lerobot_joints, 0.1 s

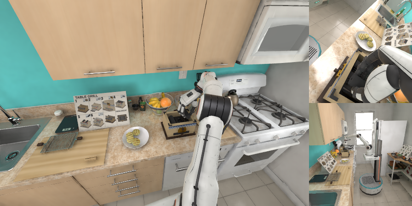R joints 37 40 63 -12 115 -162, 585 -296 186, 0 -10 -99, 9 99 -10, 28, tips 23 41 176, 34 91 178, 9 90 178, -15 61 79, -31 60 73. Torso joints 587. Base. Camera 26 130 760, 78 -23 -58, -29 -96 0
{"j1.pos": 37.1, "j2.pos": 40.2, "j3.pos": 62.5, "j4.pos": -11.8, "j5.pos": 115.1, "j6.pos": -162.3, "grip.pos": 21, "thumb_x.pos": 22.6, "thumb_y.pos": 40.7, "thumb_z.pos": 176.3, "index_x.pos": 33.8, "index_y.pos": 90.6, "index_z.pos": 177.7, "middle_x.pos": 8.9, "middle_y.pos": 90.2, "middle_z.pos": 177.5, "ring_x.pos": -14.7, "ring_y.pos": 61.0, "ring_z.pos": 79.4, "little_x.pos": -31.3, "little_y.pos": 59.7, "little_z.pos": 72.6, "t1.pos": 587.1, "forward.pos": 0.0, "left.pos": 0.0, "turn_left.pos": 0.0}

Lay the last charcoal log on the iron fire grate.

{"j1.pos": 37.1, "j2.pos": 40.8, "j3.pos": 64.4, "j4.pos": -10.3, "j5.pos": 112.0, "j6.pos": -161.7, "grip.pos": 10, "thumb_x.pos": 23.6, "thumb_y.pos": 59.7, "thumb_z.pos": 171.3, "index_x.pos": 32.5, "index_y.pos": 81.2, "index_z.pos": 174.9, "middle_x.pos": 8.8, "middle_y.pos": 81.5, "middle_z.pos": 174.4, "ring_x.pos": -15.1, "ring_y.pos": 61.5, "ring_z.pos": 79.0, "little_x.pos": -30.6, "little_y.pos": 59.6, "little_z.pos": 72.6, "t1.pos": 587.1, "forward.pos": 0.0, "left.pos": 0.1, "turn_left.pos": 0.0}
